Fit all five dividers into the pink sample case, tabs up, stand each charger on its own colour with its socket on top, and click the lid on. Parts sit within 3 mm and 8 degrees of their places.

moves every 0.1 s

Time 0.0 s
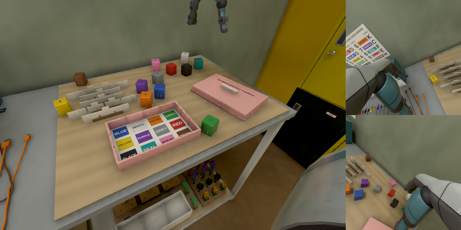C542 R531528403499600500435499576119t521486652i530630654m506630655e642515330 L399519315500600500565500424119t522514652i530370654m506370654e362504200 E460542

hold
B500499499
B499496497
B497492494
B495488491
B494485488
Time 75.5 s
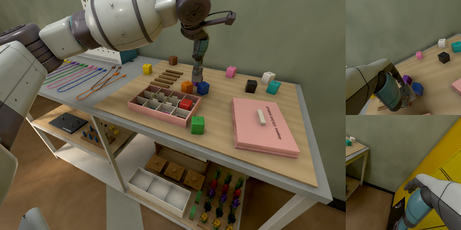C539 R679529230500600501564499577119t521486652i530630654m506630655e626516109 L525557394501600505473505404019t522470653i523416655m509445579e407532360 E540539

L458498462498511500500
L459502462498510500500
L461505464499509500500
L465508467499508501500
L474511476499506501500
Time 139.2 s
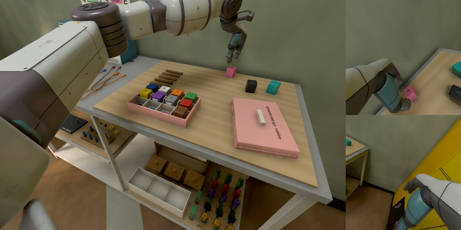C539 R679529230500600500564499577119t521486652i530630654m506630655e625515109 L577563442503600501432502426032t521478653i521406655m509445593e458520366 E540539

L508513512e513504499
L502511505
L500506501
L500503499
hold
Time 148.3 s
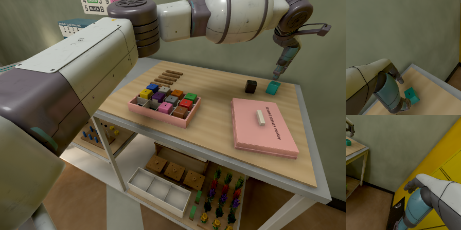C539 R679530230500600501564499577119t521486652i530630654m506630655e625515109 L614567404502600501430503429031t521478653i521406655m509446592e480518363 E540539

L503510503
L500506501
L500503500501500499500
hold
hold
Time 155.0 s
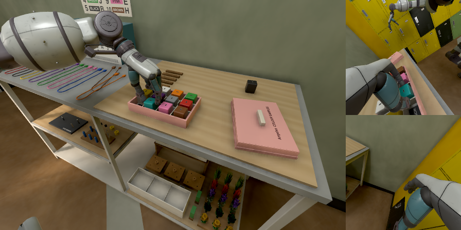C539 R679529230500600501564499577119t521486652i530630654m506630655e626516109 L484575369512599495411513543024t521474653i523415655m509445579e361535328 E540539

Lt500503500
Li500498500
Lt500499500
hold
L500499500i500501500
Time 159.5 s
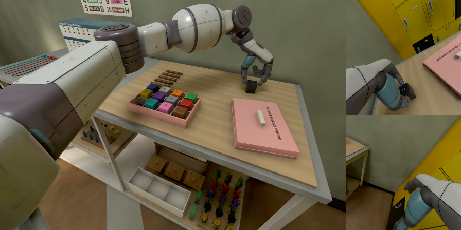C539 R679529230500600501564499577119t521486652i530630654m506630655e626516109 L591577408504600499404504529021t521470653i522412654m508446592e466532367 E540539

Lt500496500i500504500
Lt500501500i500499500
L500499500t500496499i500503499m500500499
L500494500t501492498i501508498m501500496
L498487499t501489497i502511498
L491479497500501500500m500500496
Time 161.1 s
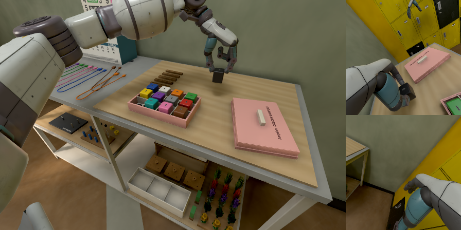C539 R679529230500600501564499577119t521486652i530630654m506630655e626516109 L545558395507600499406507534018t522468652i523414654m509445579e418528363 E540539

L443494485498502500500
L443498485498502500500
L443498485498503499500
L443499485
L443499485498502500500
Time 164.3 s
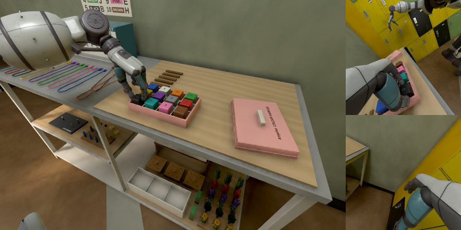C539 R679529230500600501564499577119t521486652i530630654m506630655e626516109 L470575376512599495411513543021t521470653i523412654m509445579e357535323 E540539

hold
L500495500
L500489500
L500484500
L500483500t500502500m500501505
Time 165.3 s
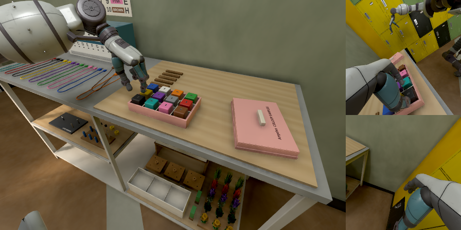C539 R679529230500600501564499577119t521486652i530630654m506630655e626516109 L470567376512599495411513543024t521473653i523411654m509446591e357534324 E540539

Lm500500502
hold
Lt500504501i500494502m499500505
Lt500517502i500485502m499495524
Lt501526501i503471501m497469551
Lt500534498i505471499m497442552
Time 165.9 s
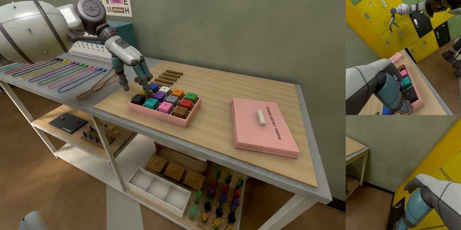C539 R679529230500600501564499577119t521486652i530630654m506630655e626516109 L470567376512599495411513543066t522494655i524387657m506429636e357534324 E540539

Lt500524497i507477497m499433532
Lt500514497
Lm501479501
Lm500493499
L501499500t500497501i500503501m500502500
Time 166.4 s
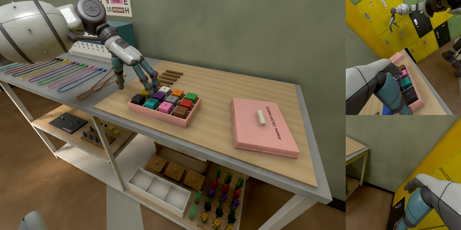C539 R679529230500600501564499577119t521486652i530630654m506630655e626516109 L470567376512599495411513543119t522514652i530371654m506370655e357534324 E540539

L504496499t500493502i500507501m500507500
L509493498t500490501i500510501m500510500
L518491495t500489501i500510500m500510500
L527491493501499501500t500490500i500510500m500510500
L537492491501497501500t499491500i500510500m500511500
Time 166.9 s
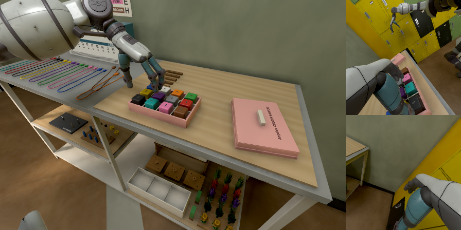C539 R679529230500600501564499577119t521486652i530630654m506630655e626516109 L479563373511599496410512542091t522498654i530387655m506386655e361534328 E540539

L543494489500497501500t499491500i500510500m500511500
L549495487500497501500t500491500i500510500m500511500
Re500502500 L551496487501497501500t500491500i500510500m500510500e527496525
L553496487501497501500t500492500i500510500m500510500
L554496486501496500500t500492500i500510500m500511500
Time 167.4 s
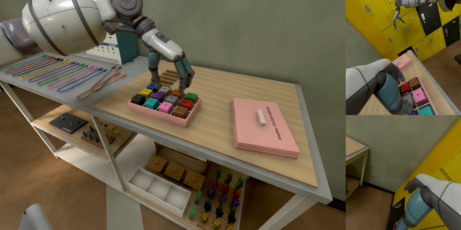C539 R679529230500600500564499577119t521486652i530630654m506630655e626516109 L504561367508600496408509537061t521485654i530404655m506403655e373533340 E540539

L554499486500496500500t500492500i500511500m500511500
L552500487500497500500t500491500i500511500m500511500
L553500487501497501500t500490500i500507500m500506500e537492524
L553500486501497501500t500489499i500505499m500505499
L553500486501496500500t500499499i500504499m500502499
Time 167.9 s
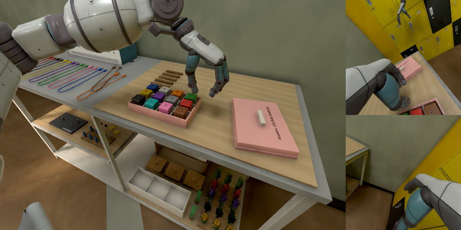C539 R679529230500600500564499577119t521486652i530630654m506630655e626516109 L531561360506600497405507532033t521470653i530417655m506416654e393530353 E540539

L553502486501496500500t500497499i500505499m500504499
L553503487501497500500t500498500i500501500m500501500e546494519
L553504487501497501500t500496500i500499500e547492517
L552504487501496501500t500500501i500499500e546490514
L552504487501496500500t500496499i500502500m500502500e548491512
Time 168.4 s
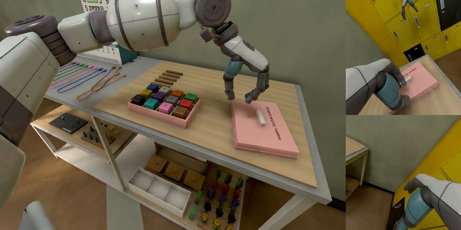C539 R679530230500600500564499577119t521486652i530630654m506630655e626516109 L559563353504600498403504526030t521469653i530419654m506418654e417527363 E540539

L548508488501497500500t500499500i500499500m500500501e545495510
L543511490501497500500t500496499i501500500m499500500e542499508
L532510493t500500501i500498500m500499500e529499504
L520512495e518501502
L509510498t500501500e507503501
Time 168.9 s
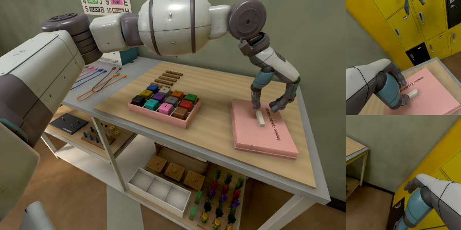C539 R679530230500600501564499577119t521486652i530630654m506630655e626517109 L576569349503600499403504523028t521466654i530418654m506418654e436526367 E540539

L501512499e502507501
L500506501e499502500
Le499500500
L500500500500500500500
hold
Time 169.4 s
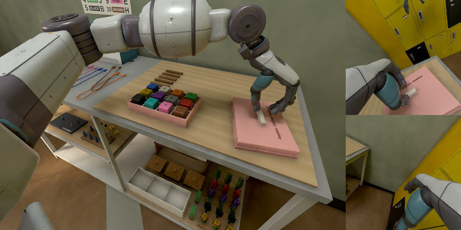C539 R679529230500600501564499577119t521486652i530630654m506630655e626516109 L576569349504600499403504522029t521467653i530418654m506418654e436526367 E540539

hold
L499504500
L500508500
L500512500
L500514500t500499500m500501500
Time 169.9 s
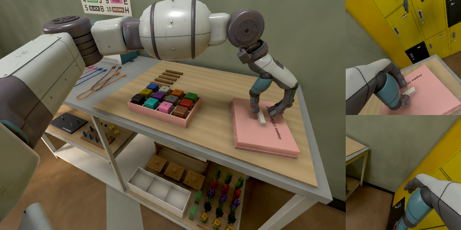C539 R679529230500600501564499577119t521486652i530630654m506630655e626516109 L576573349504600499403504522028t521466653i530418654m506418654e436527367 E540539

L500514500t500496500i500503500m500505500
L500511500
L500507500t500496500i500504500m500505500
L500504500t500497500i500504500m500505500
Lt500497500i500504500m500505500
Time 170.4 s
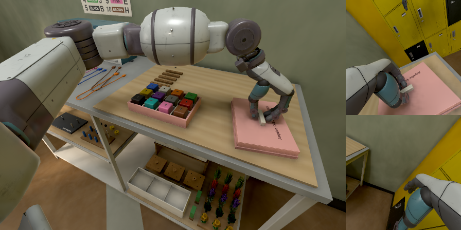C539 R679529230500600501564499577119t521486652i530630654m506630655e626516109 L576577349504600499403504522017t522461653i530423654m506425654e436530367 E540539

Lt500497500i500504500m500505500
Lt500497500i500504500m500502500
Lt500496500i500504500m500499499
Lt500501500i500504500
Lt500499500i500499500m500501500
Lt500493498i500504498m500504499
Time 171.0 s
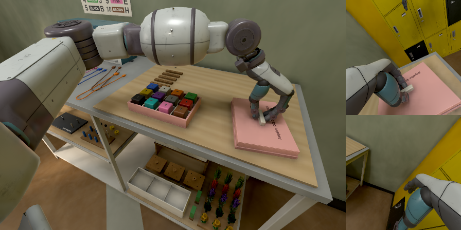C539 R679529230500600501564499577119t521486652i530630654m506630655e626516109 L576577349504600499403504522012t522460653i530427655m506427654e436530367 E540539

Lt501485496i500508497m500506499
Lt502481494i500511496m500507497
hold
L500500500
L500499500e500497500
L500494500e500495500
L499486500500499500500e499491499
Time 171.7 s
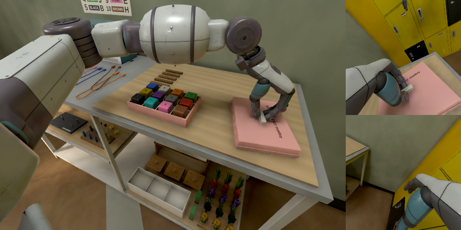C539 R679528230500600501564499577119t521486652i530630654m506630655e626515109 L575575348504600499403504522009t522457653i530428654m506428654e436528367 E540539

L495476502500494500500
L489468505500489500500
L480469509500484500500
L473471513500481500500
L467476516500480500500e466486492
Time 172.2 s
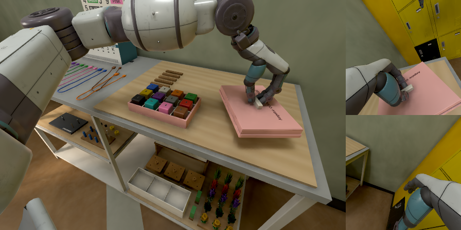C539 R679530230500600501564499577119t521486652i530630654m506630655e626516109 L567562353504600500400504498009t522457653i530428654m506428654e427523365 E540539

L465480517500480500500e464488490
L464484517500479501500e465492490
L464487517500479501500e467497490
L463489518500480501500e468497489
L462491518500480501500e467498488
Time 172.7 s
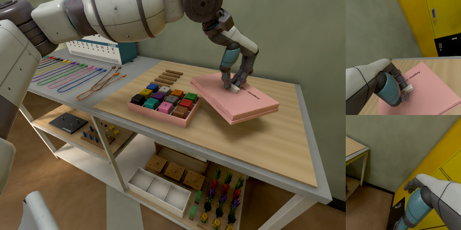C539 R679529230500600501564499577119t521486652i530630654m506630655e626516109 L548555362503600501407503462009t522457653i530428654m506428654e409519359 E540539

L462493518501480501500
L462494518501480501500
L462495519501480500500
L462497519500480500500
L462499518500480501500e476502488
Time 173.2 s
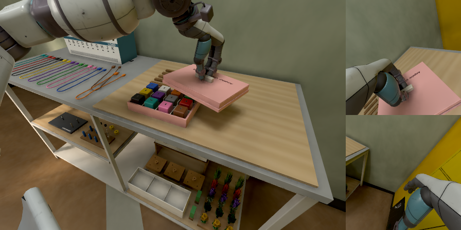C539 R679528230500600501564499577119t521486652i530630654m506630655e626516109 L528552372504600502427504432009t522457653i530428654m506428654e394521353 E540539

L462500518500480501500
L462502518500480501500
L463506518500480501500
L469507516501483501500
L476508512500488501500
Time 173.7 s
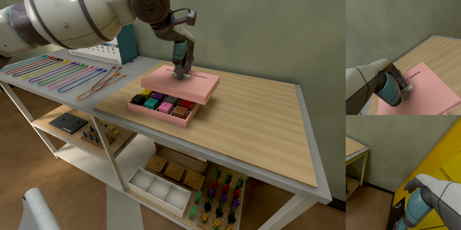C539 R679530230500600501564499577119t521486652i530630654m506630655e626516109 L510555381503600503453504412009t522457653i530428654m506428654e383525347 E540539

L485508507500493502500
L492507504
hold
hold
hold
hold
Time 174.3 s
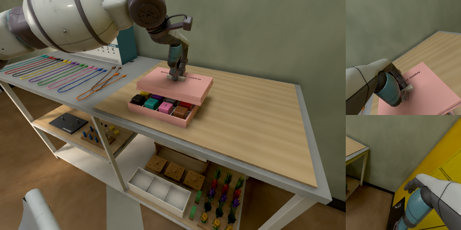C539 R679530230500600501564499577119t521486652i530630654m506630655e626516109 L507558382501600503456503410009t522457653i530428654m506428654e381526346 E540539

L494501496
L488503492500501500500
L482505489
L480506488500501499500
L483508489
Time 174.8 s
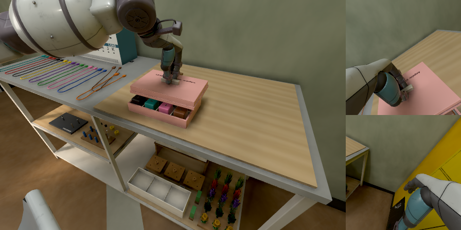C539 R679530230500600501564499577119t521486652i530630654m506630655e626516109 L501560378501600503455503411009t522457653i530428654m506428654e375529341 E540539

L487509492500501500500
L493510495
L497511498
L499512499
L499512500
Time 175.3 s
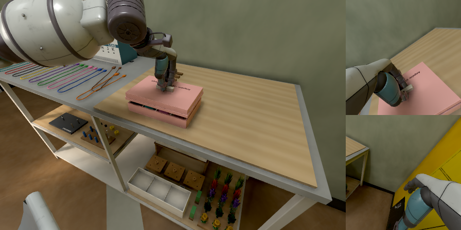C539 R679530230500600501564499577119t521486652i530630654m506630655e626516109 L497565376501600503455503411009t522457653i530428654m506428654e370531337 E540539

L500509500
L500507500
L500505500
L500504500
L500503500
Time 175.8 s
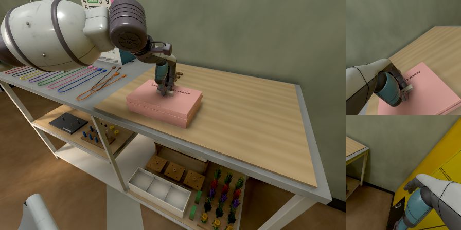C539 R679530230500600501564499577119t521486652i530630654m506630655e626516109 L497569376501600503455503411009t522457653i530428654m506428654e370532337 E540539

L500503500
hold
L500500500
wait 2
L500503500
L500505500
